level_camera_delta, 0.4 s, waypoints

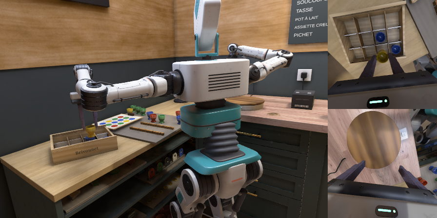R 449 244 1442, 0 100 0, -92 0 -39, 128. L -374 316 988, 0 100 0, 88 0 48, 46. Base. Camera 457, -1 25 97, 100 5 0

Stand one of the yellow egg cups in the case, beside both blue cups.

R501500500 L501518501500500500490 B500500500
